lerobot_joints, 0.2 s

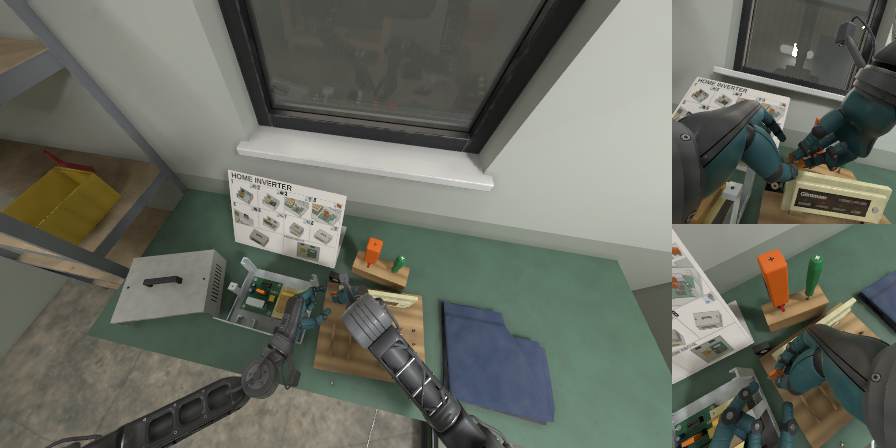R joints 10 13 -49 122 5 -99 117, 375 38 175, 2 66 -75, 56 -63 -53, 4, tips 15 38 124, 24 56 125, 6 57 125, -10 42 56. L joints -25 40 -42 129 -74 -37 137, 355 72 188, 57 -64 -52, -82 -39 -42, 26, tips 15 -18 124, 15 -76 125, 7 -43 74, -10 -40 66. Torso joints 476. Base. Head 11 59. Camera 227 14 825, 51 10 -86, 20 -98 0
{"right_j1.pos": 9.8, "right_j2.pos": 12.6, "right_j3.pos": -49.1, "right_j4.pos": 121.9, "right_j5.pos": 4.9, "right_j6.pos": -98.7, "right_j7.pos": 116.7, "right_grip.pos": 4, "right_thumb_x.pos": 15.1, "right_thumb_y.pos": 38.3, "right_thumb_z.pos": 123.9, "right_index_x.pos": 23.9, "right_index_y.pos": 56.5, "right_index_z.pos": 124.8, "right_middle_x.pos": 6.4, "right_middle_y.pos": 57.1, "right_middle_z.pos": 124.8, "right_ring_x.pos": -10.0, "right_ring_y.pos": 42.1, "right_ring_z.pos": 56.1, "left_j1.pos": -24.8, "left_j2.pos": 40.1, "left_j3.pos": -41.8, "left_j4.pos": 129.1, "left_j5.pos": -73.6, "left_j6.pos": -37.3, "left_j7.pos": 137.0, "left_grip.pos": 27, "left_thumb_x.pos": 15.1, "left_thumb_y.pos": -18.2, "left_thumb_z.pos": 124.1, "left_index_x.pos": 15.4, "left_index_y.pos": -75.5, "left_index_z.pos": 125.3, "left_middle_x.pos": 6.7, "left_middle_y.pos": -43.5, "left_middle_z.pos": 74.0, "left_ring_x.pos": -9.9, "left_ring_y.pos": -40.4, "left_ring_z.pos": 65.5, "t1.pos": 475.8, "forward.pos": 0.0, "left.pos": 0.0, "turn_left.pos": 0.0, "pan.pos": 11.4, "tilt.pos": 58.9}

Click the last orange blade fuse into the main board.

{"right_j1.pos": 10.0, "right_j2.pos": 12.7, "right_j3.pos": -49.1, "right_j4.pos": 121.9, "right_j5.pos": 5.1, "right_j6.pos": -98.8, "right_j7.pos": 116.3, "right_grip.pos": 0, "right_thumb_x.pos": 17.2, "right_thumb_y.pos": 59.1, "right_thumb_z.pos": 115.0, "right_index_x.pos": 21.7, "right_index_y.pos": 46.0, "right_index_z.pos": 120.4, "right_middle_x.pos": 5.8, "right_middle_y.pos": 46.6, "right_middle_z.pos": 119.8, "right_ring_x.pos": -10.0, "right_ring_y.pos": 42.1, "right_ring_z.pos": 56.0, "left_j1.pos": -30.6, "left_j2.pos": 35.6, "left_j3.pos": -35.7, "left_j4.pos": 129.7, "left_j5.pos": -74.9, "left_j6.pos": -31.6, "left_j7.pos": 134.5, "left_grip.pos": 27, "left_thumb_x.pos": 15.2, "left_thumb_y.pos": -18.3, "left_thumb_z.pos": 124.1, "left_index_x.pos": 15.4, "left_index_y.pos": -75.6, "left_index_z.pos": 125.3, "left_middle_x.pos": 6.7, "left_middle_y.pos": -43.5, "left_middle_z.pos": 74.1, "left_ring_x.pos": -9.9, "left_ring_y.pos": -40.6, "left_ring_z.pos": 65.2, "t1.pos": 475.3, "forward.pos": 0.0, "left.pos": 0.0, "turn_left.pos": 0.0, "pan.pos": 11.5, "tilt.pos": 58.9}
